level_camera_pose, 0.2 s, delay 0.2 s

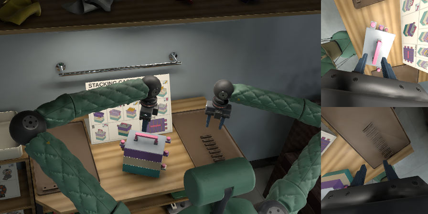R 392 1256 1420, 0 100 0, 99 0 -14, 49. L 71 1192 1310, 0 100 0, 14 0 99, 40. Camera 1455, 7 64 77, 99 -11 0
R598814605500600500599500486049 L518798577500600500514500599040

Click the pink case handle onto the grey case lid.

R597814605500600500599500486049 L499794566500600500515500599049
